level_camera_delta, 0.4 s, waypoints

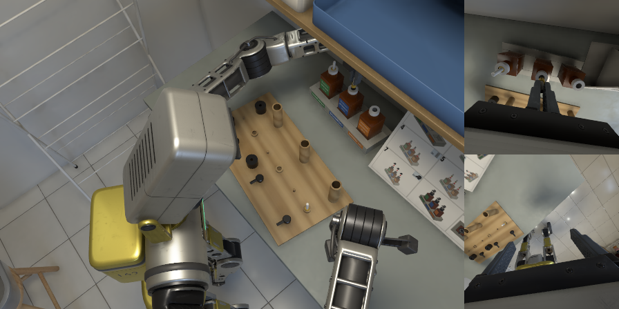R 113 840 202, 0 100 0, 12 0 -99, 110. L 226 1013 767, 0 100 0, 52 0 -85, 7. Base. Camera 2049, -11 88 47, 99 13 0

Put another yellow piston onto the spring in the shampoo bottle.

R500500500 L500505501500501500493 B500500500
